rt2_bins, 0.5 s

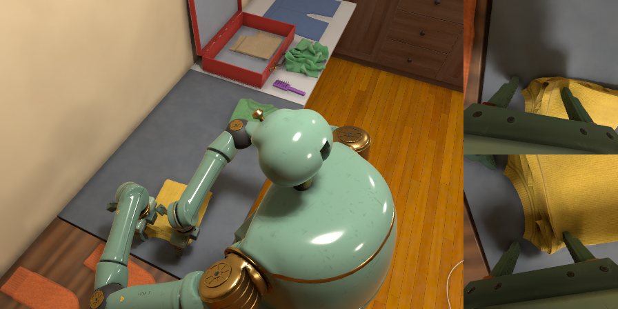R 373 121 797, 13 -4 -99, 36 -93 8, 80. L 501 166 797, 3 -8 -100, 36 -93 9, 80. Base. Camera -61 421 1862, 40 -49 -78, -76 -64 1

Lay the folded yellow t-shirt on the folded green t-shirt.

0 129 124 127 124 126 128 83 130 124 127 124 127 129 78 128 128 128
